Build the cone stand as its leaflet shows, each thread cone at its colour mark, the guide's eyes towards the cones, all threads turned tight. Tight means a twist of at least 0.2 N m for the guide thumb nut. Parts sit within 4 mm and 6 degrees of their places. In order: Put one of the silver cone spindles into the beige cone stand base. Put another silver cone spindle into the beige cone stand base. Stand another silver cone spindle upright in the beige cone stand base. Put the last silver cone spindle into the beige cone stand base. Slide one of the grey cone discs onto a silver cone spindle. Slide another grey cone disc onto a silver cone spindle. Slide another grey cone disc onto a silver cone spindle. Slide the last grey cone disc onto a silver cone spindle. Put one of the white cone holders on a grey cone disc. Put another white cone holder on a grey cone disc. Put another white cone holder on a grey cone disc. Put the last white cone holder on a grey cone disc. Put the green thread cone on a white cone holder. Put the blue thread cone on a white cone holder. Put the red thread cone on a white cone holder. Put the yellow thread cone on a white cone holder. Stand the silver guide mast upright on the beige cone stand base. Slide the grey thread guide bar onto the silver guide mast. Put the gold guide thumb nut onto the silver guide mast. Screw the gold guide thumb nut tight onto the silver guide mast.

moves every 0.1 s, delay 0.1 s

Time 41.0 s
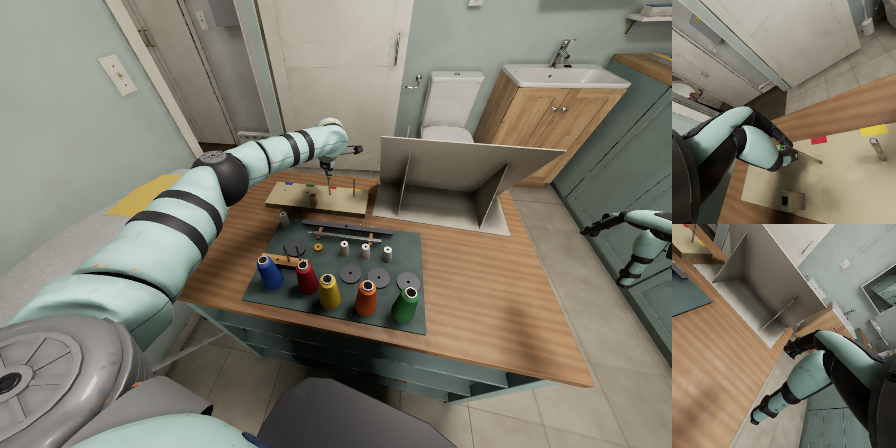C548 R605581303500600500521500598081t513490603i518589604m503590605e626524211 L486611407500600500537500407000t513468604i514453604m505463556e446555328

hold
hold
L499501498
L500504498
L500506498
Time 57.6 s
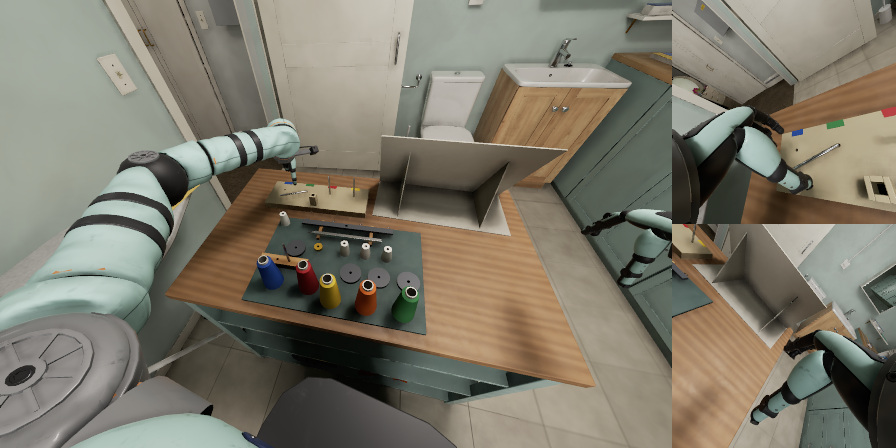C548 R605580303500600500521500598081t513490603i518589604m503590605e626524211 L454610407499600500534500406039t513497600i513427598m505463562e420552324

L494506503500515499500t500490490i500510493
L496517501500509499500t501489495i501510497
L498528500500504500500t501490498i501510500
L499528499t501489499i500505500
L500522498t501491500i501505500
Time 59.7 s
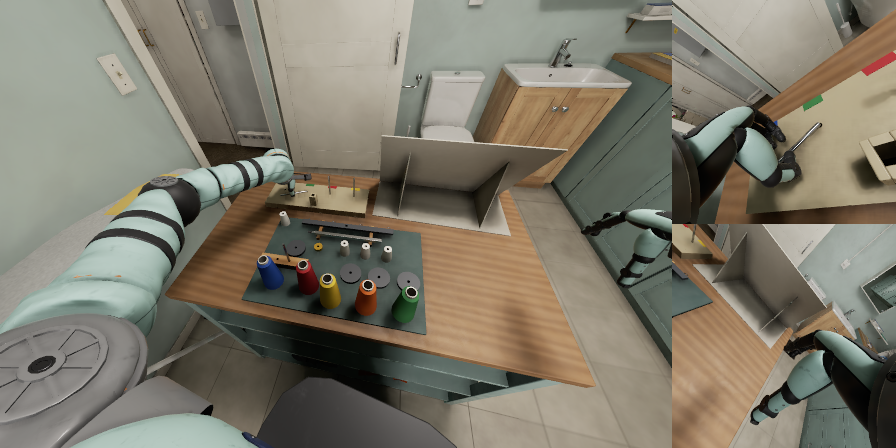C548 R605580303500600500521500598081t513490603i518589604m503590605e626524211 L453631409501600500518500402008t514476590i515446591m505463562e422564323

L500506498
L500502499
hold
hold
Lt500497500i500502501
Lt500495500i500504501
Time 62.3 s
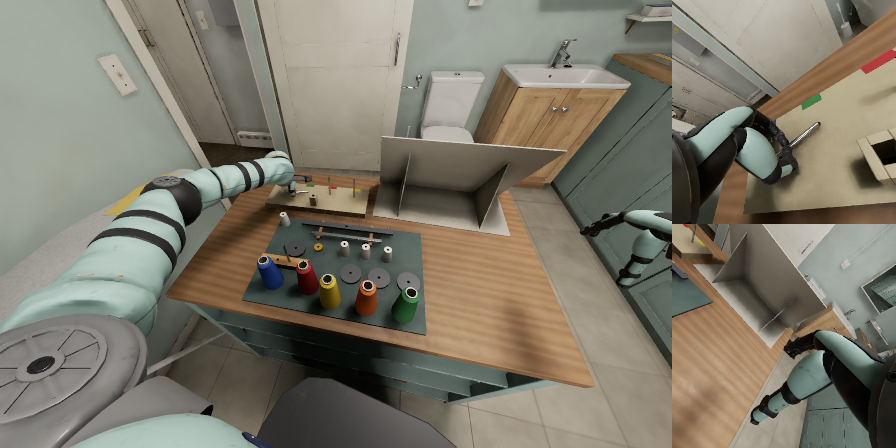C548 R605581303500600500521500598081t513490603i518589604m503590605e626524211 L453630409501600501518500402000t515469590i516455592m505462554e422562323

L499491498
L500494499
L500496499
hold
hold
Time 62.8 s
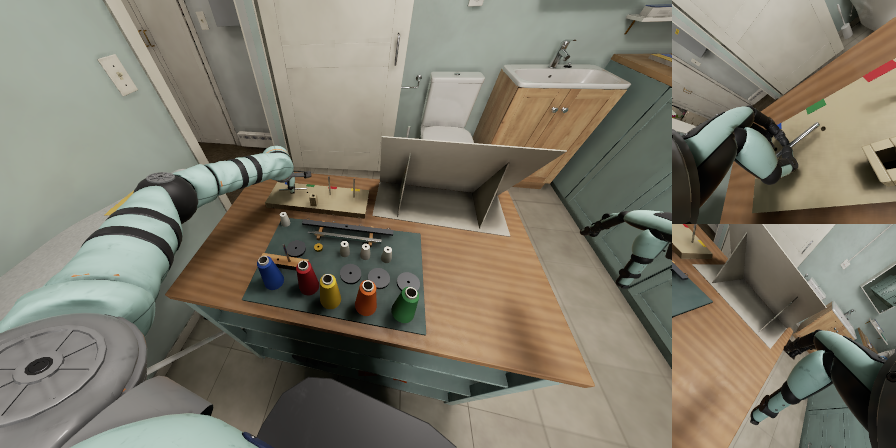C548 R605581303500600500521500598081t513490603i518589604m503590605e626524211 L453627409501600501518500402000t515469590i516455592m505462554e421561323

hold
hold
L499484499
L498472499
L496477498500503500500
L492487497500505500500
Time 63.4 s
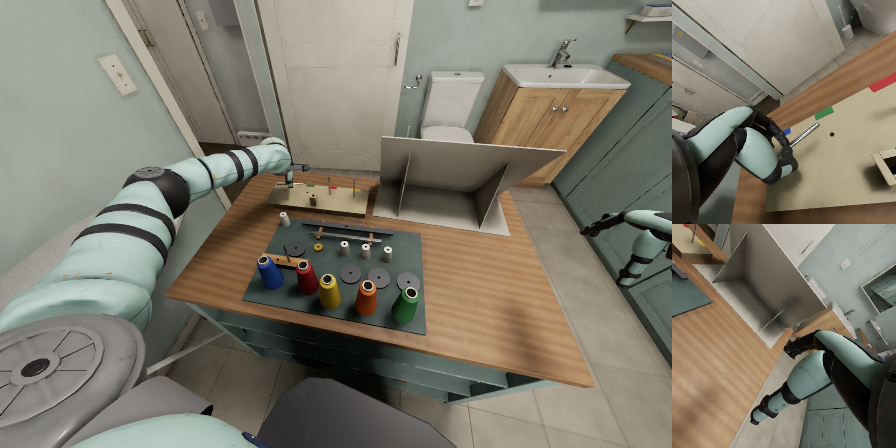C548 R605581303500600500521500598081t513490603i518589604m503590605e626524211 L452620409500600501516501401000t515469590i516455592m505462554e418557323

L485496496500508500500
L479502495500511500500
L475504496500514500500
L473505495499515500500
L476504495500513500500
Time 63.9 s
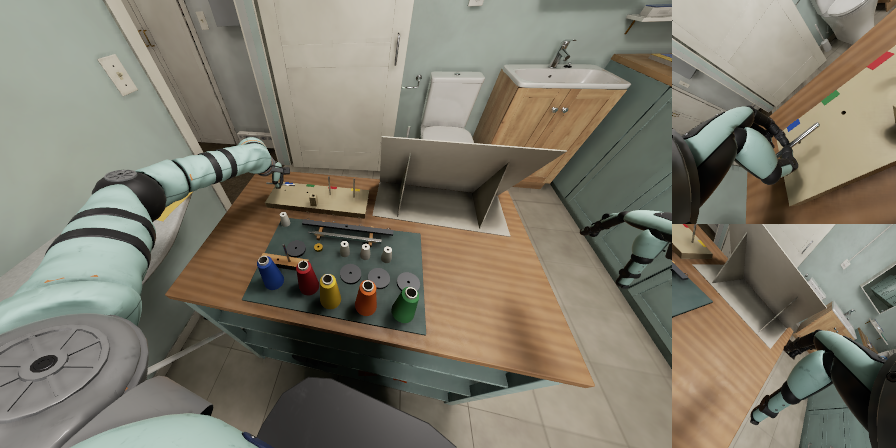C548 R605581303500600500521500598081t513490603i518589604m503590605e627524211 L441621407500600500494500400000t515469590i516455592m505462554e409557319

L480503496500511500500
L486504497500508500500
L491505497500505500500
L496512497
L499518498500501500500
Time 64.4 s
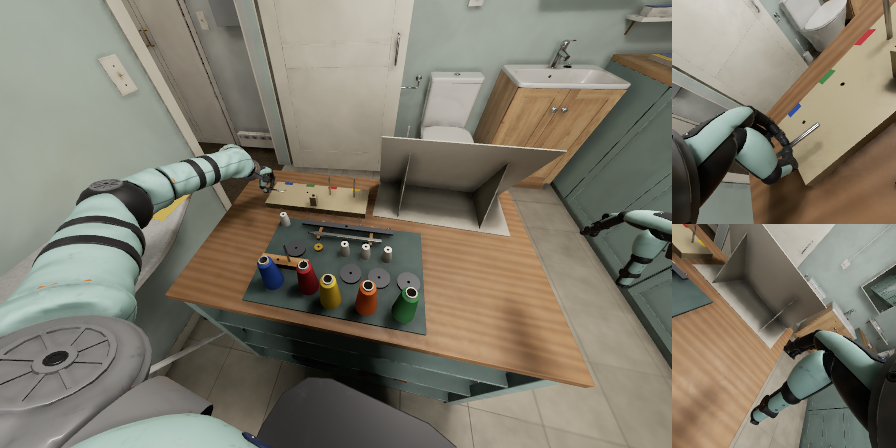C548 R605581303500600500521500598081t513490603i518589604m503590605e627524211 L434626406500600500481500402000t515469590i516455592m505462554e405560316

L500514499
L500508499
L500503499
hold
hold
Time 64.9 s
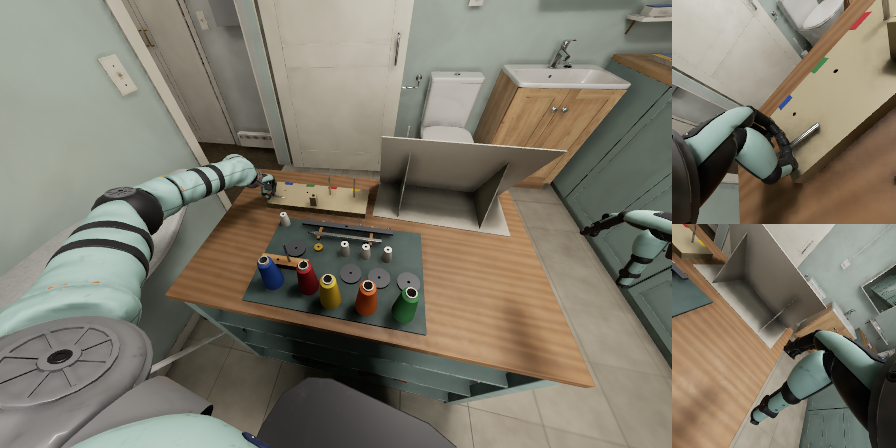C548 R605581303500600500521500598081t513490603i518589604m503590605e627524211 L434631406500600500480500402000t515469590i516455592m505462554e407563317

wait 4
L501498499
hold
hold
hold
L500500498
L500501498
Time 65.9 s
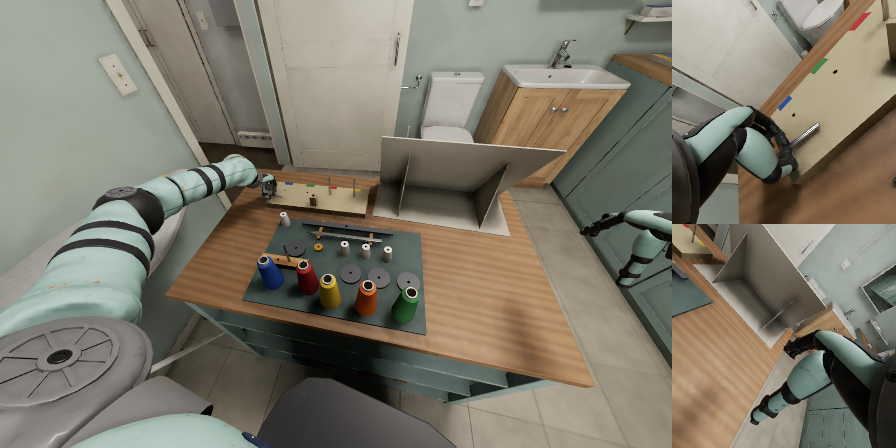C548 R605581303500600500521500598081t513490603i518589604m503590605e627524211 L434631406500600500480500402000t515469590i516455592m505462554e407563317

L500502499
L500501499t500498499i500503498
Lt500499500i500501499
Lt500501500i500499500
Lt500501500
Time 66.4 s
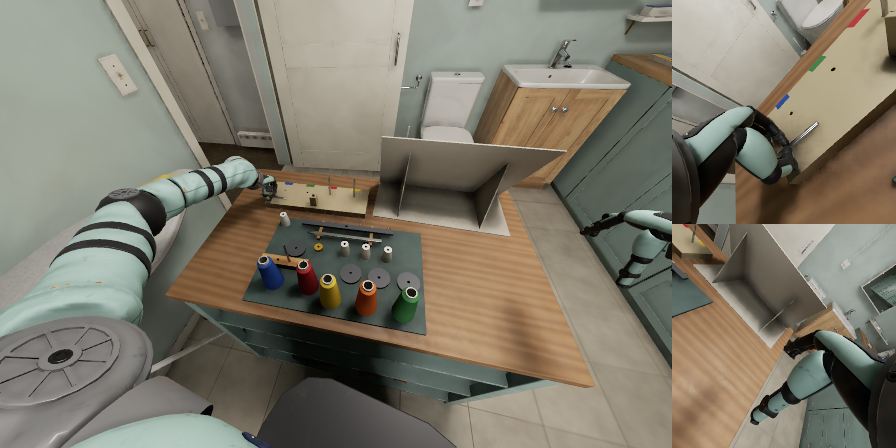C548 R605581303500600500521500598081t513490603i518589604m503590605e627524211 L434632406500600500480500402000t515469590i516455592m505462554e407564317

Lt500502500i500498500
Lt500506500i499492500m500501503
Li499492500m500500505
Li499494500m500501506
hold
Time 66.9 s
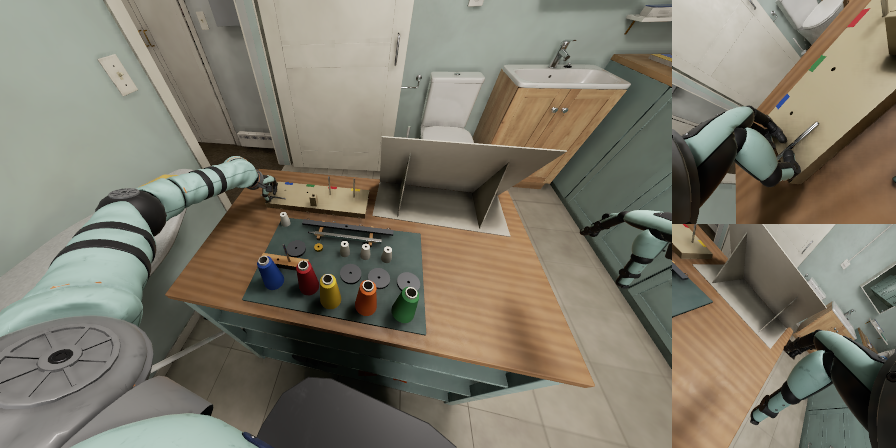C548 R605581303500600500521500598081t513490603i518589604m503590605e627524211 L434632406500600500480500402007t515475590i515447592m506463559e407564317

Lm500500503
hold
L500491498
L500483498
L500483499
L500486499
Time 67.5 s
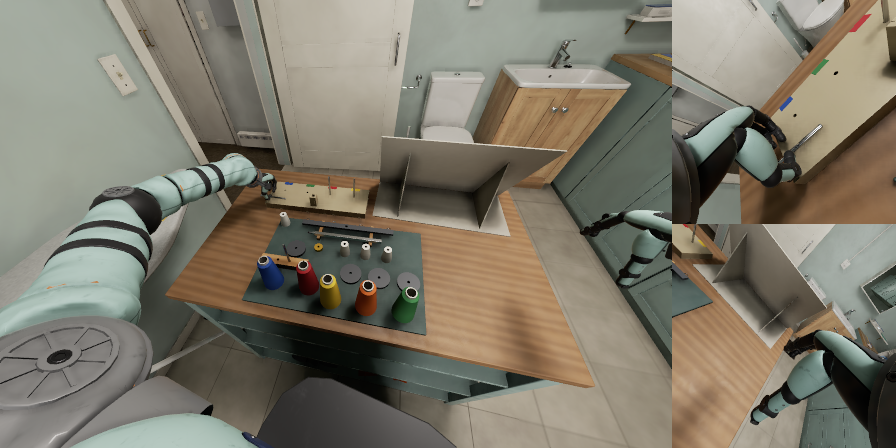C548 R605581303500600500521500598081t513490603i518589604m503590605e627524211 L434628406500600500480500402008t515475590i515446592m505463562e406561317

L500490498e500493502
L500494498
L500496499
hold
hold
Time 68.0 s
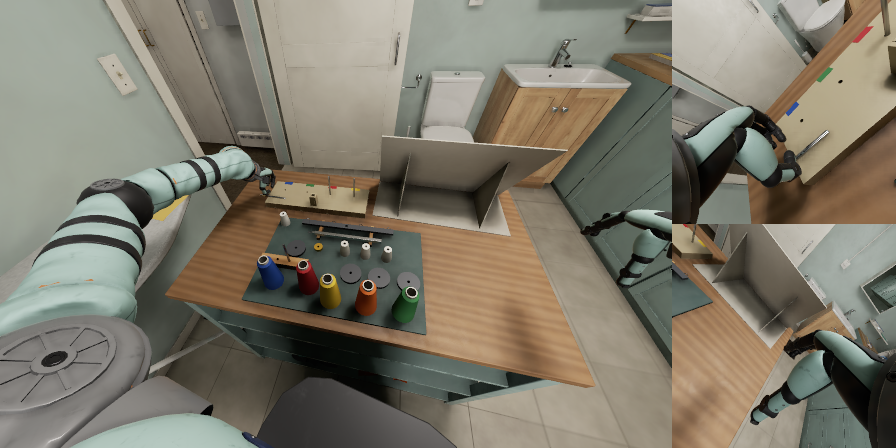C548 R605580303500600500521500598081t513490603i518589604m503590605e627524211 L434625406500600500480500402008t515475590i515446592m505463562e405559317

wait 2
Lt500501501i499499502
Lt500506508i498492509
Lt500518514i498479513
Lt500527512i499471509
Lt500527505i500476503
Lt498517500i500487499
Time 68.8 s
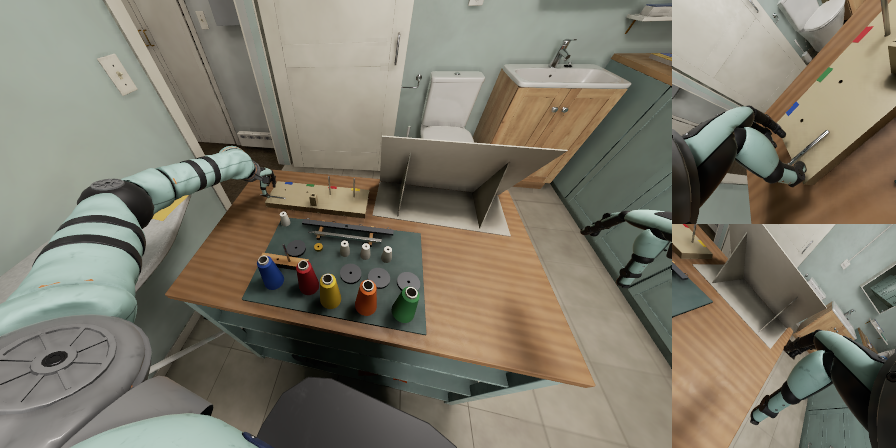C548 R605580303500600500521500598081t513490603i518589604m503590605e627524211 L434625406500600500480500402043t515497605i512419605m506463562e405559317

Lt498509498i500495499
hold
hold
L499483499t500501500
L496470499t500492501i500503501
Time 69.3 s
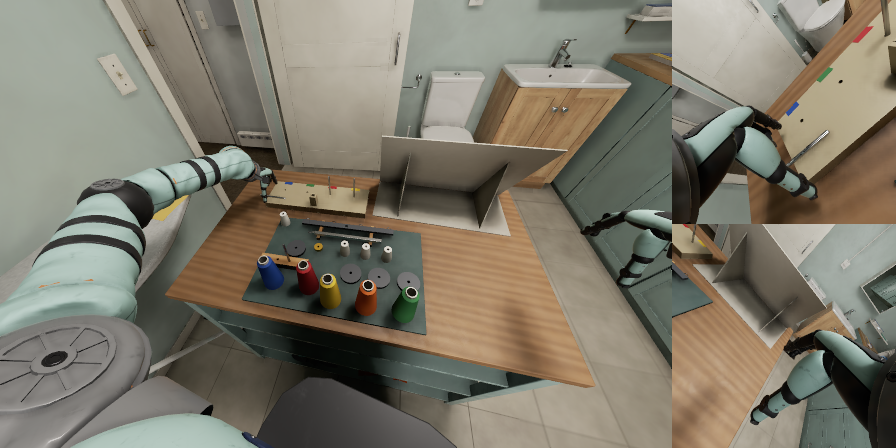C548 R605581303500600500521500598081t513490603i518589604m503590605e627524211 L434624406500600500480500402061t513510603i512411604m505463562e404557316

L484475501500503500500t500486502i500508502
L473488503500505500500t500485501i500511501
L480505503t500488500i500512500
L492517501t500489500i500511500
L499517499t500488500i500512500
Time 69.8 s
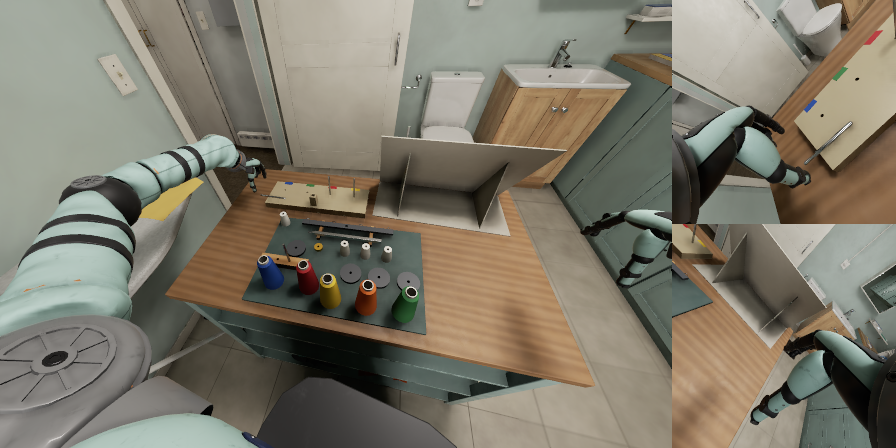C548 R605580303500600500521500598081t513490603i518589604m503590605e627524211 L425619408500600500476500403037t513494605i513425605m505463562e404558316

L501509499t500487500i500513500
L500503498500500500500t500490500i500512500
Lt500491500i500512500
Lt500499499i500503499
Lt500494498i501508498m500500498
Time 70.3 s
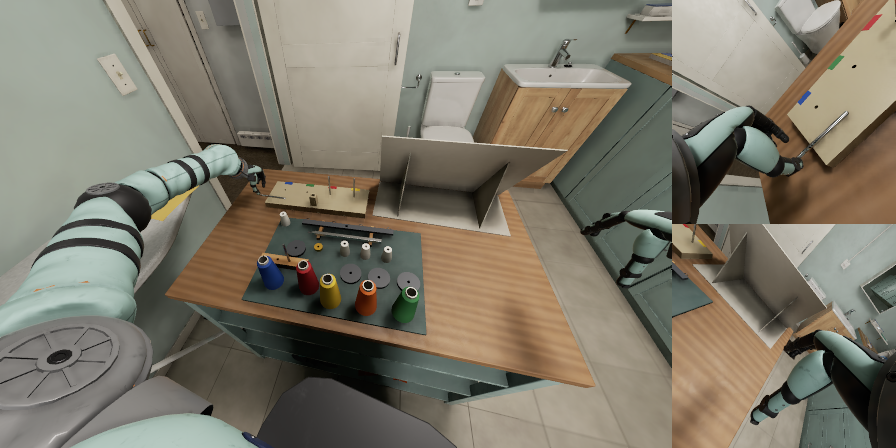C548 R605580303500600500521500598081t513490603i518589604m503590605e627524211 L425623407500600500476500403012t513478605i513443605m506463562e404560316

Lt500497500i500503500m500500501
Lt500498500i500503500m500501500
Lt500496499i500504499m500500498
Lt500501500i500499500m500500501
L500499499t500498500i500502500m499500500
L500504499500501500500t500502501i500498501m500500502
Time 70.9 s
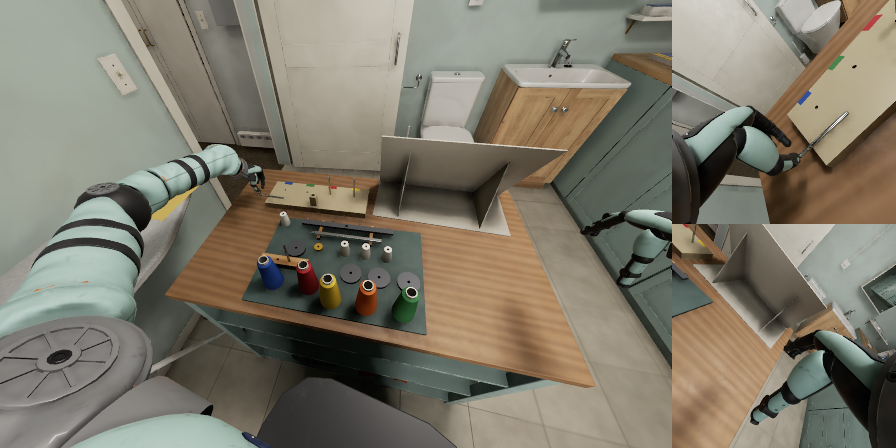C548 R605580303500600500521500598081t513490603i518589604m503590605e627524211 L425623407500600500476500403006t513474604i513448604m506463561e404560316

L500509499t500497500i500503500m500500499
L500510499t500501501i500498501m500500501
L501509498i500499500
L500508498t500502500
L500506499
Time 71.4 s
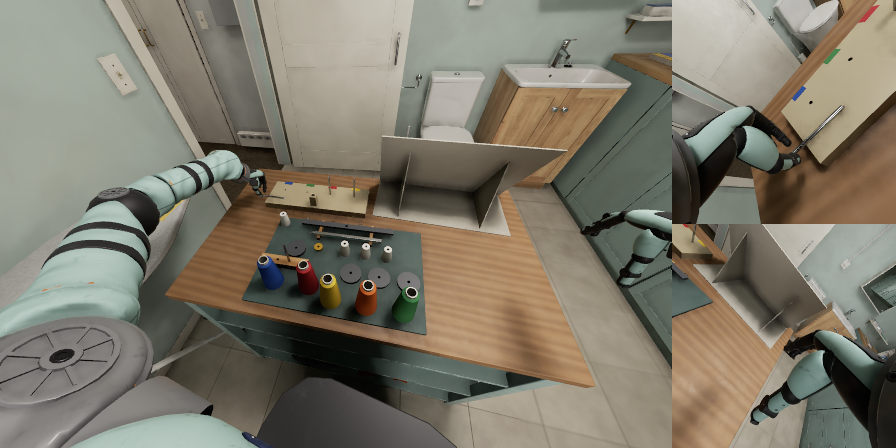C548 R605580303500600500521500598081t513490603i518589604m503590605e627524211 L425629407500600500475500403006t513474605i513447605m505464562e406564316

hold
hold
Lt500497500i500501500
Lt500495500i500503500
hold
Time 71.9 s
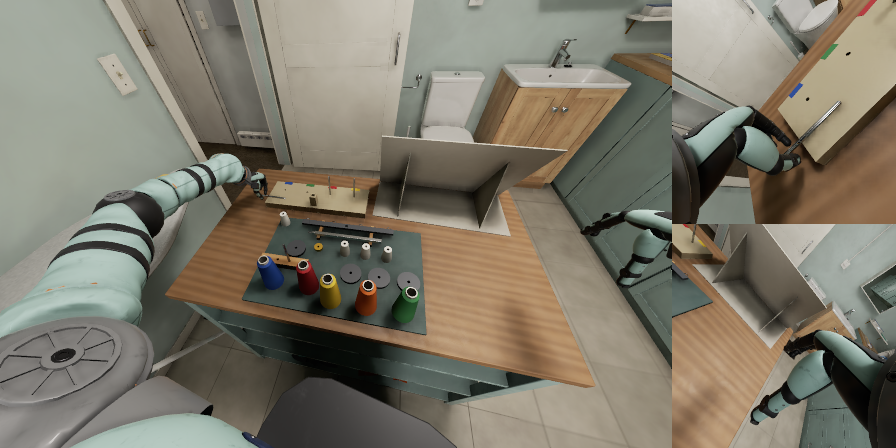C548 R605580303500600500521500598081t513490603i518589604m503590605e627524211 L425630408500600500475500403004t513473604i513448605m505464563e407564316

Lt500496500i500503500
Lt500501500i500501500
Lt500496499i500503499m500500499
Lt500499500i500501500m500499500
Lt500499500m500500499
Lt500497499i500503499m500500498
Lt500496499m500500497
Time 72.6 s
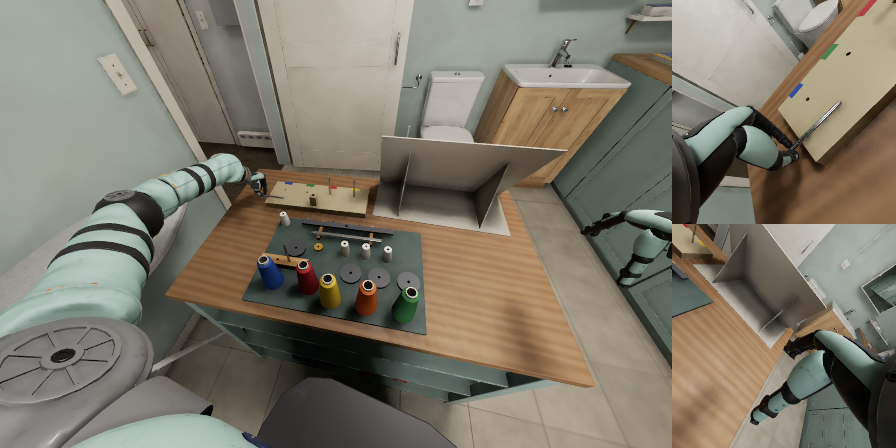C548 R605580303500600500521500598081t513490603i518589604m503590605e627524211 L425630408500600500475500403000t513469604i513452605m505463561e407564316

Li500504499
Lm500500497
L500498498
Lt500496499m500500497
hold
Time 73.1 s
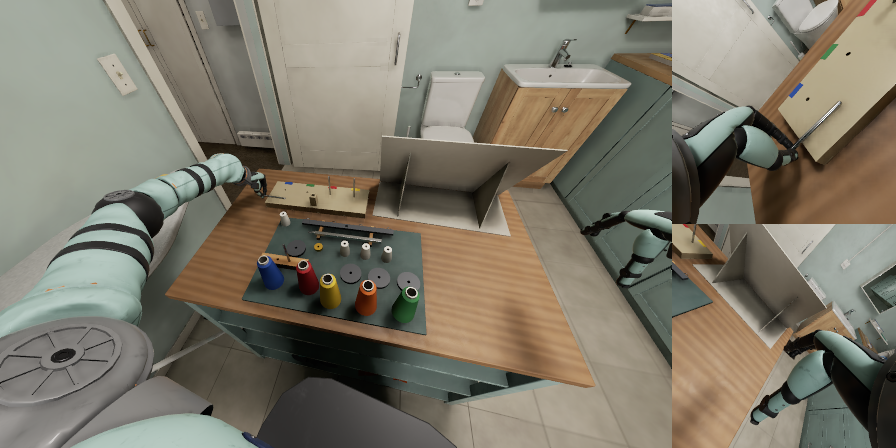C548 R605580303500600500521500598081t513490603i518589604m503590605e627524211 L425630408500600500475500403000t513468604i514453605m505463557e406564316

L500497499
L501491499
L502485498
L503482497
L503481497
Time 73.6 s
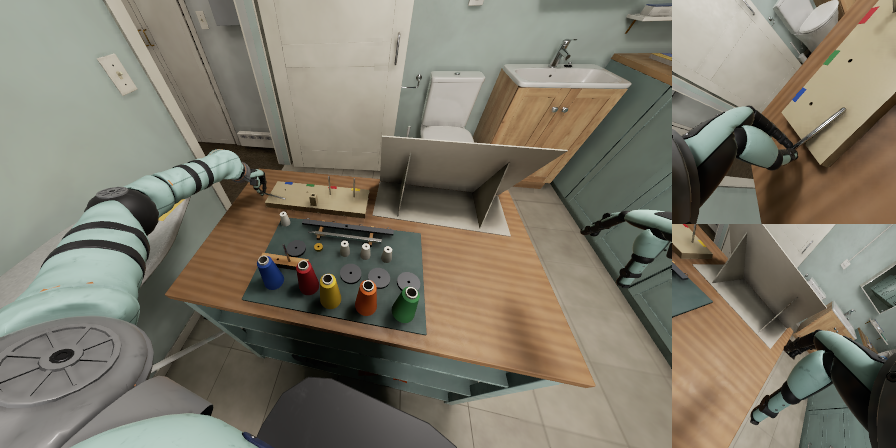C548 R605580303500600500521500598081t513490603i518589604m503590605e627524211 L426625407500600500475500403000t513467604i514453605m505463556e405561316

L505482497
L507483497i500502500
L509484497t500504501i500498501m500502504
L509484496
L510484496e500489501
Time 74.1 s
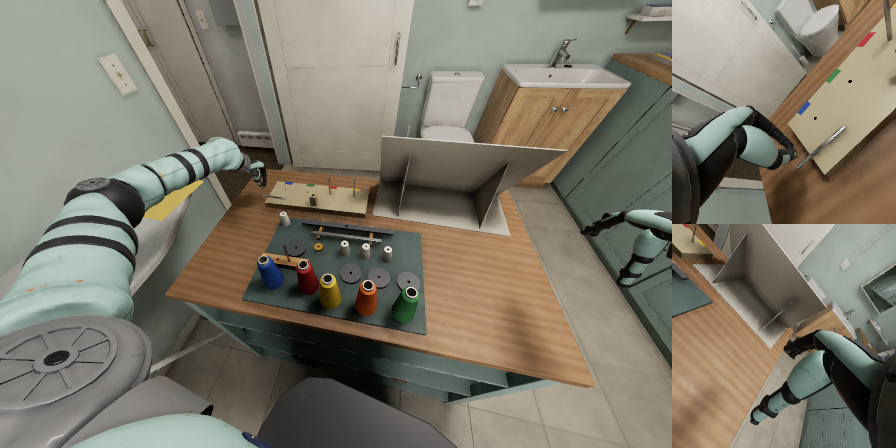C548 R605581303500600500521500598081t513490603i518589604m503590605e627524211 L430617406500600500475500403000t513468604i514453605m505465559e402556315

L511486496m500500502
L512487496
L514488495
L514489495m500499501
L514490495
